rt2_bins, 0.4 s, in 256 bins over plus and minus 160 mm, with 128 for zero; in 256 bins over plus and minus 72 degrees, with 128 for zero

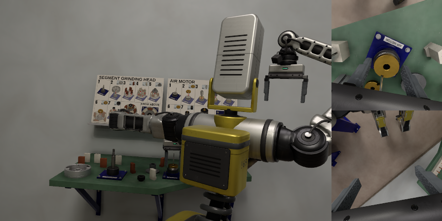R 255 -115 424, 0 0 -100, 0 100 0, 110. L 300 379 68, 0 0 -100, -68 73 0, 60. Base. Camera -714 -283 418, 81 58 -7, 58 -81 5

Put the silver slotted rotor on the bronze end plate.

0 128 128 128 128 128 128 0 131 102 166 129 128 119 115 128 128 128
